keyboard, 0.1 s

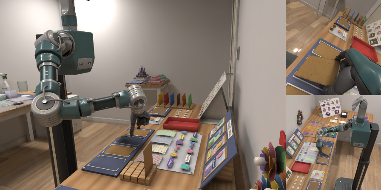R -49 360 895, -19 98 7, 35 0 93, 48, tips 15 3 124, 15 88 126, 7 44 65, -10 42 58, -22 41 52. Base. Camera 420, -1 21 98, 100 4 0

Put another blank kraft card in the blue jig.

> d1 f3 k1 x15
